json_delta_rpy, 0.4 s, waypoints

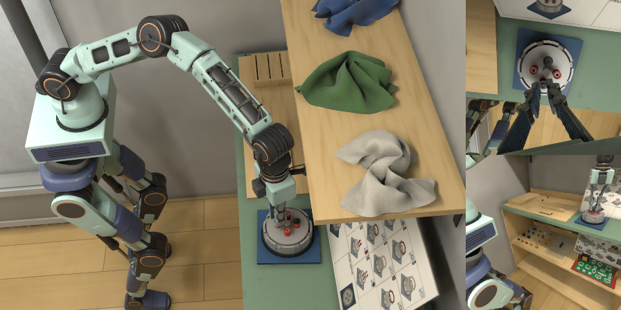R 535 -376 964, 0 1 -100, 33 -94 -1, 15. Base. Camera 476 -1106 2109, -2 63 -77, 99 -8 -9

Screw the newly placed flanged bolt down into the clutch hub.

{"arm": {"position": {"x": -0.6, "y": 0.3, "z": -0.2}, "rotation": {"roll": -0.3, "pitch": -0.2, "yaw": 55.3}}, "base": {"forward": -0.2, "left": 0.0, "turn_left": 0.0}}
